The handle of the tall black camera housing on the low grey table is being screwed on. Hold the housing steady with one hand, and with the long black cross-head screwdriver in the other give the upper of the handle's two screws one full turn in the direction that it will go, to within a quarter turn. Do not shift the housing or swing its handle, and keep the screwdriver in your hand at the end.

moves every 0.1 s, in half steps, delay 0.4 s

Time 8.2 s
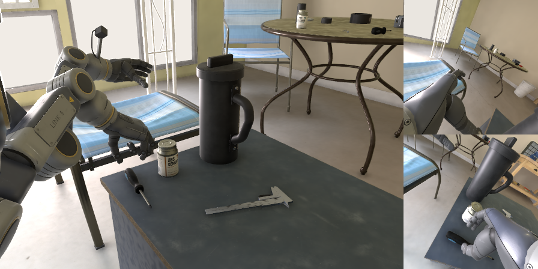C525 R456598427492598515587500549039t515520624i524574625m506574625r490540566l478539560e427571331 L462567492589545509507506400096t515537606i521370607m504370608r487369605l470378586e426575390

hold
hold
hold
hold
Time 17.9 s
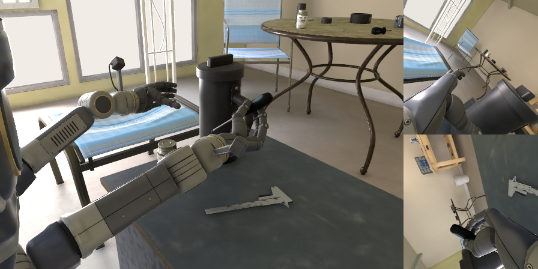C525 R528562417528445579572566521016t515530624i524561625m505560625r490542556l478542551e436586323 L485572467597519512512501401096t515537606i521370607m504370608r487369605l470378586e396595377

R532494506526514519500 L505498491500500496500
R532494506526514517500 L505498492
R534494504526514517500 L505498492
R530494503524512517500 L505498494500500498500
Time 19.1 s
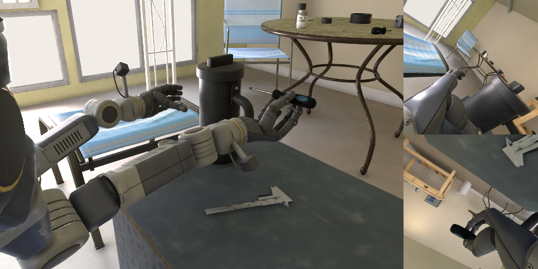C525 R549559418566432532555572541016t515530624i524561625m505560625r490542556l478542551e445578340 L490572462598514513513500401096t515537606i521370607m504370608r487369605l470378586e396595375

Re511508493
Re522516484
R500498498e526518481
Re528516481
Re528516481
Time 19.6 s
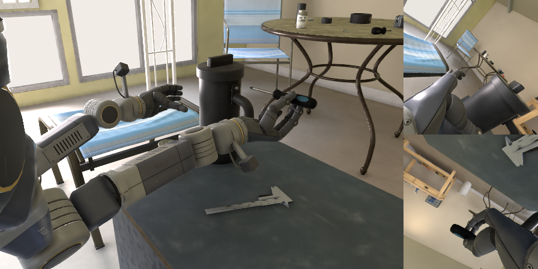C525 R549559418566432531555572542016t515530624i524561625m505560625r490542556l478542551e445578340 L490572462598514513513500401096t515537606i521370607m504370608r487369605l470378586e395595375

Re530516481
Re532516481
Re534514482
hold
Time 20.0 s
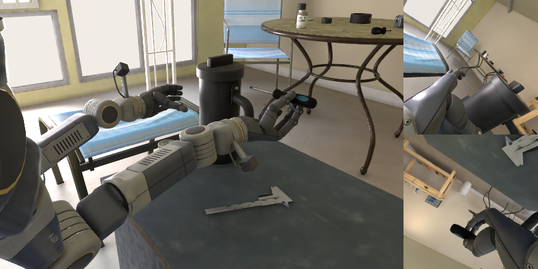C525 R549559418566432531555572542016t515530624i524561625m505560625r490542556l478542551e450582336 L490572462598514513513500401096t515537606i521370607m504370608r487369605l470378586e395595375

Re511502495
hold
hold
hold
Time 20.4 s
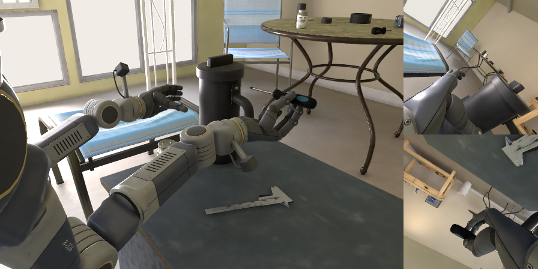C525 R549559418566432531555572542016t515530624i524561625m505560625r490542556l478542551e457585331 L490572462598514513513500401096t515537606i521370607m504370608r487369605l470378586e395595375

L506500501t500495505i500507506m500506506r500507506l502506506
L516498502t500488510i500510509m500509509r500509508l501503504
L530498503498500500500t500491507i500503502m500501500r500505504l500501501
L542500505t500501500i500502502m500503502r500502502l500501501
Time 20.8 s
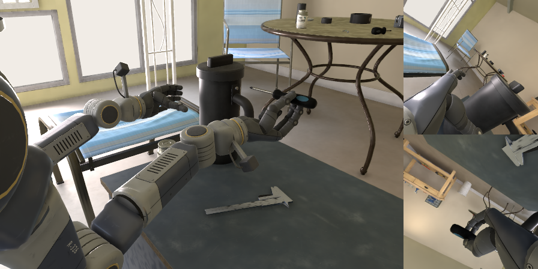C525 R550559418566432531555572542016t515530624i524561625m505560625r490542556l478542551e458585331 L490572462598514513513501401096t515537606i521370607m504370608r487369605l470378586e395595375

Rt505540480i496478490r500501500 L550498506t500501500i500505504m500505504r500504503l500502502
L552498506i500504503m500504504
L546500505t500497502i500505503m500504503
L538500504t500496502i500502501m500502501
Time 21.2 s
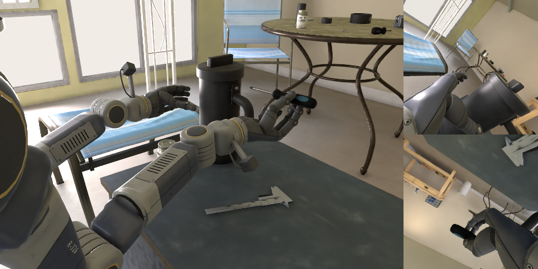C525 R550559418566432531555572542016t515530624i524561625m505560625r490542556l478542551e458585331 L495572463598514512513500401096t515527614i521377612m504375613r487377611l472382592e398595376

L530498503t500496502i500501500
L522498502t500487505i500507503m500505501
L514498500t500499500i500500501m500501500
Rt508540480 L508498499t500495502i500501501m500502501
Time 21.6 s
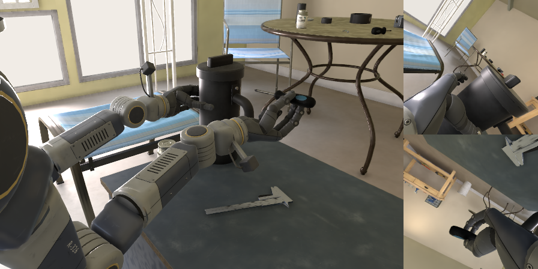C525 R550559418566432531555572542015t514530624i528559625m506561625r490543556l478542551e458585331 L505573465598514512513500401096t516528614i521382616m504380617r487381614l472385594e406593379

L504498500t500505498i500497499m500498500
hold
Rt509541480i492479490m499481490 Li500498499
hold
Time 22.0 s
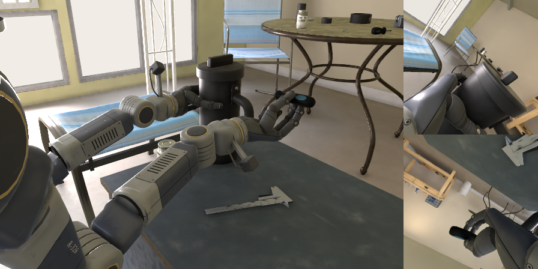C525 R550559418566432531555572542015t513530624i528558625m506561625r490543556l478542551e458585331 L510573465598514512513500401096t516520617i521384618m504383618r487381614l472385594e411591380

hold
Ri501479491m499484491
Rt502541479i502479492m500487493
hold
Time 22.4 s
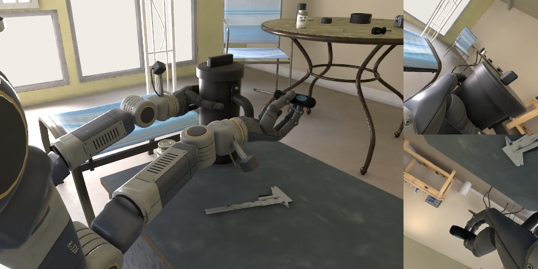C525 R550559418566432531555572542016t515530624i522560625m506560625r490543556l478542551e458585330 L510573465598514513513500401096t515524616i521382617m504382618r487381614l472385594e411591380

Rt499541480i497476490
hold
hold
R498500500504500498500t498539480 Lt500493504i500508505m500508505r500509506l500508506
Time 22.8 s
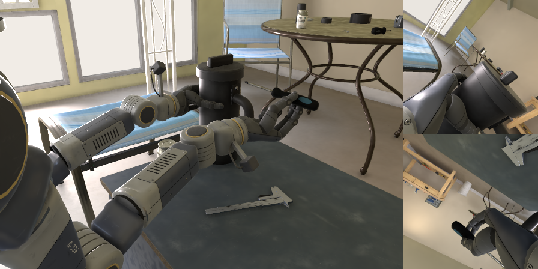C525 R550559418566432531555572542015t521530624i522562626m507558624r490543556l478542551e458585330 L510573465598514513513500401096t515524616i521382617m504382618r487381614l472385594e411591380

R498504502507500495500 Lt500491506m500504503r500507504l500506504
R497508506511500489500 Lt500490504i500505502m500502500r500506503l500505503
R495512509516500484500 Lt500477505i500510503m500505500r500503502l500502501
R495516511520500480500t498539481i499476490 Lt501463504i500516503m500510501
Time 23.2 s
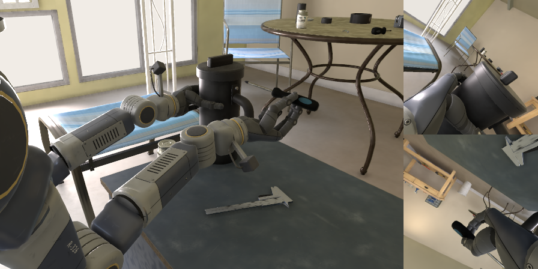C525 R549559418566431531555572542015t521530624i521562626m508558624r490543556l478542551e458585330 L510573465598514513513500401096t515524616i521382617m504382618r487381614l472385594e411591380

R492516513523500478500 Lt501463503i499518504m500510502
R492514515521500478500 Li499520504l500500501
R492510515518500480500i497478490m497481491 Lt501464502i499523506m500511503r500508502l500502502
R490506513514500485500i496479491m496479490
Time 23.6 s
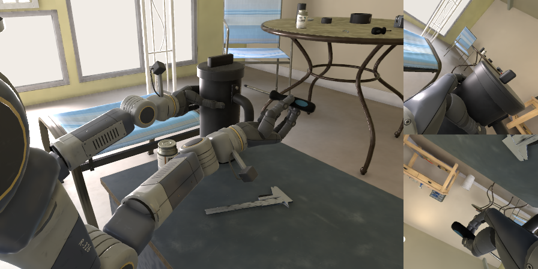C525 R549561420559423523562562548016t519530624i521562626m508559625r490543556l478542551e463586330 L510573465598514512513500401096t515512622i521390621m504389621r488389619l472392599e411591380

R490502513509498489500t510537482i496481491m496478489
R493500511507500493500t512537482m497477488 Lr500505501
R493498507507500495500
R493498505504500496500t513538482
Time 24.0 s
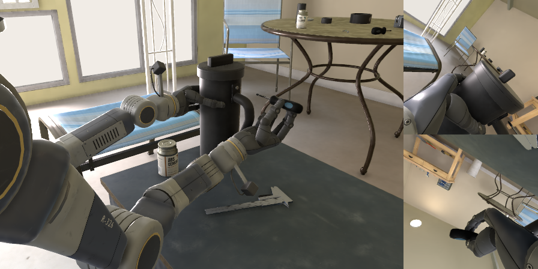C525 R547564422547413512570545555015t509532623i524559625m509563626r490543556l478542551e472581335 L510573465598514513513500401096t515510622i521390620m504389621r487389620l472392600e411591380

R496498502502500496500 L500498500
Rt508541480m505484492
Lt500472502i500516504m500507501r500503501
Lt499482502i500511503m500504501r500502501
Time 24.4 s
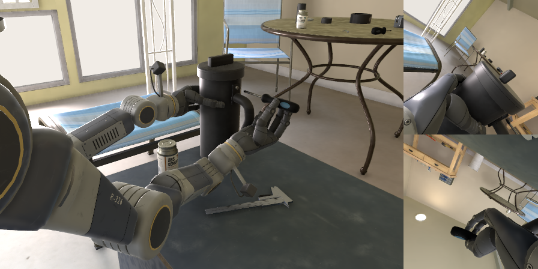C525 R545564425541409507572537558015t510530624i524560625m501561625r490543556l478542551e475575341 L510573465598514513513500401096t515511622i521391621m504390622r487391620l472394601e411591380

Lt498493500i500507502m500502500r500502501
Lt498501499i500505502m500501501
L498498498t498504498i500504502m500501500r501502501
L497498494t499505498i500503501
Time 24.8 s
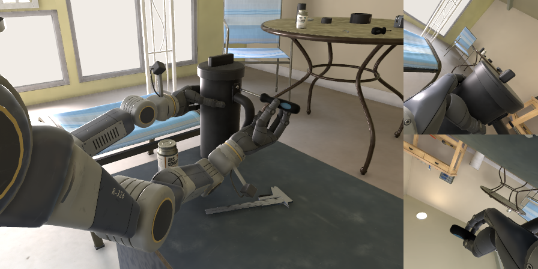C525 R544564425539408506573535559016t515529624i525559625m506559625r490543556l478542551e476573343 L510573465598514512513500401096t516510623i521389621m504389622r487389620l472394601e411591380

L497498490t499493501i500509503m500503500r500503501
R500496498 L499498490t500476503i500516504m500507501r500504501
L499498492t502460503i499520505m500510502r500507502
L499498494i499521505m500510502
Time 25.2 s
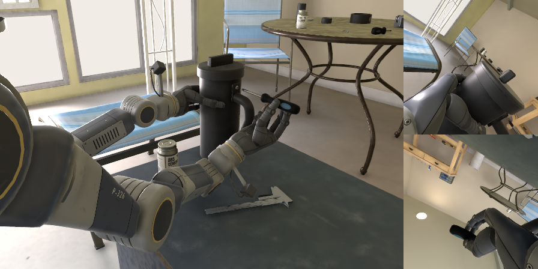C525 R544564425539408506573535559016t515529624i525559625m507560625r490543556l478542551e476573343 L510573466598514513513500401096t515512622i521388621m504388622r487389620l472394601e411591380

R498498498 Lt501462502i499523506m500512503r500508502l500501501
Rt507542479i495480491 Lt501461502m500513503l500502501
hold
Lt501465502i500520505m500510502r501505501
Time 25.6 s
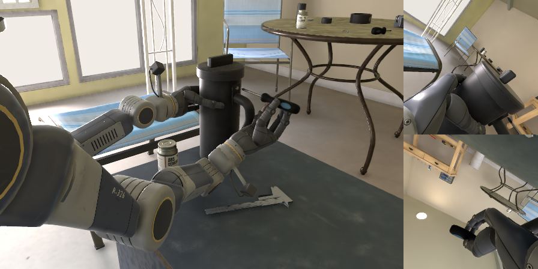C525 R544564426539408506573535559016t515529624i525559625m507560625r490543556l478542551e476573343 L510573464598514513513500401096t515510622i521390621m504390622r488390620l472394601e411591379

Lt500474503i500515504m501507502r501504501
Lt500484502i500510503m501505501r501503501
Lt499494501i500506502m500502501r500502501
R500496500498494498500 L498498498t499499499i500504501m500502500
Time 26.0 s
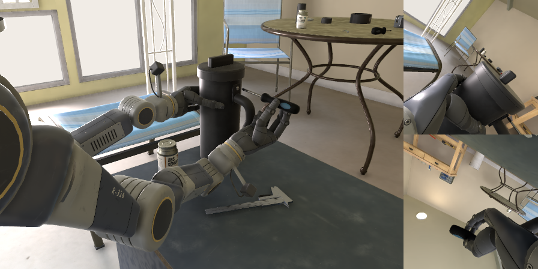C525 R544564426539408506573535559016t515529624i526559625m507560625r490543556l478542551e476573343 L510572464598514513513500401096t515511623i521391622m504391623r487391621l472396602e410591379

R500494502496490498500 Lt499501499m500502500
R498496502498494498500 Lt499502499i500503501m500501500
L500498498t499498500i500504502m500501500r500503501
Lt500484503i500510503m500504501r500504501
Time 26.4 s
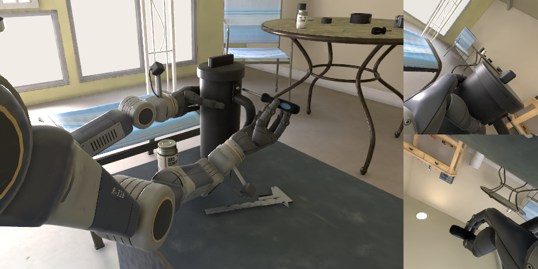C525 R544564426539408507573535559016t515529624i526559625m507560625r490543556l478542551e476573343 L510573464598514512513500401096t515511623i521389621m504389623r488390620l472396602e410591379

Lt500469504i500518505m500509502r501506502
Rt508542479i494480491 Lt501462503i500521505m500511502r501507502
R500498496 Lt501461503i499521505
R500498496500498500500 Lt501462503r500507502l500500501
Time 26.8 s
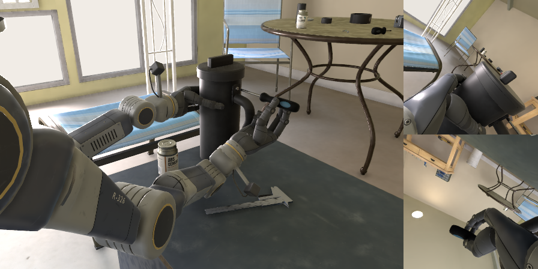C525 R544564426538408509571535561016t515529624i526559625m507560625r490543556l478542551e476575341 L510573464598514513513500401096t514514622i521390621m504389622r488391621l472396602e410591379

R499496494502496500500 Lt501464503i499520505
R494496495502494500500 Lt500466503i500519505m500509502
R494496499 Lt500470503i500517504m500508501r500506502
R496498502500498500500 Lt500480503i500512503m500505501r501505501
